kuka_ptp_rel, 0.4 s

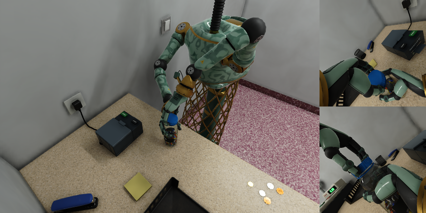R joints 57 -4 85 63 113 -25 -140, 438 216 1018, 0 100 0, 100 0 0, 37, tips 13 17 103, 18 77 107, 4 57 105. L joints 153 20 16 116 -91 -29 88, 439 188 1075, 0 0 -100, -98 -18 0, 41, tips 14 -13 104, 17 -67 105, 2 -67 105. Torso joints 763. Camera 730 561 1615, -38 -59 -71, -83 56 -2

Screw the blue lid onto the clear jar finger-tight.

R: PTP_REL {A1 -0.08, A2 0.05, A3 0.02, A4 -0.09, A5 -0.75, A6 0.12, A7 0.64}
R: GRIP(21.9)
L: PTP_REL {A1 -0.94, A2 10.54, A3 0.79, A4 -2.03, A5 7.57, A6 5.52, A7 -31.72}
L: GRIP(25.0)
L: SET_thumb({thumb_x -1.4, thumb_y -0.5, thumb_z 1.0})
L: SET_index({index_x 0.1, index_y 1.3, index_z -0.1})
